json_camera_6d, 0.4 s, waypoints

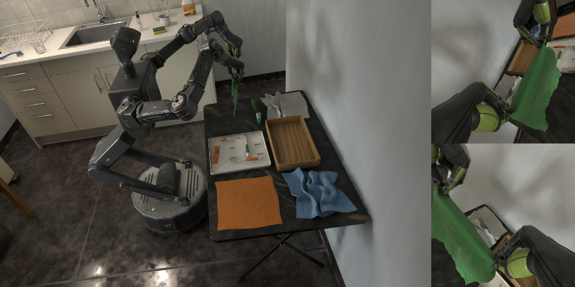R 99 -307 1438, 15 73 66, 94 -31 13, 0, tips 16 37 125, 24 49 125, 7 49 126, -10 43 56, -22 42 51. L 101 -447 1597, 14 74 66, -81 -30 50, 0, tips 16 -45 124, 27 -53 126, 7 -49 126, -10 -43 56, -22 -41 51. Base. Camera 1029, -15 -73 -66
{"right": {"position": [0.099, -0.307, 1.438], "rotation": [-0.300, -0.608, 0.735, 0.943, -0.307, 0.131], "gripper": 0.000, "thumb": [0.016, 0.037, 0.125], "index": [0.024, 0.049, 0.125], "middle": [0.007, 0.049, 0.126], "ring": [-0.010, 0.043, 0.056], "little": [-0.022, 0.042, 0.051]}, "left": {"position": [0.101, -0.447, 1.597], "rotation": [-0.570, 0.605, -0.556, -0.810, -0.300, 0.504], "gripper": 0.000, "thumb": [0.016, -0.045, 0.124], "index": [0.027, -0.053, 0.126], "middle": [0.007, -0.049, 0.126], "ring": [-0.010, -0.043, 0.056], "little": [-0.022, -0.041, 0.051]}, "base": [0.000, 0.000, 0.000]}

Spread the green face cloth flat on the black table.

{"right": {"position": [0.100, -0.305, 1.437], "rotation": [-0.301, -0.604, 0.738, 0.943, -0.306, 0.134], "gripper": 0.000, "thumb": [0.017, 0.056, 0.119], "index": [0.021, 0.040, 0.122], "middle": [0.005, 0.041, 0.121], "ring": [-0.010, 0.043, 0.056], "little": [-0.021, 0.042, 0.051]}, "left": {"position": [0.101, -0.449, 1.600], "rotation": [-0.566, 0.610, -0.555, -0.813, -0.300, 0.499], "gripper": 0.000, "thumb": [0.016, -0.058, 0.118], "index": [0.022, -0.041, 0.122], "middle": [0.005, -0.041, 0.122], "ring": [-0.010, -0.042, 0.056], "little": [-0.021, -0.041, 0.051]}, "base": [0.000, 0.000, 0.000]}
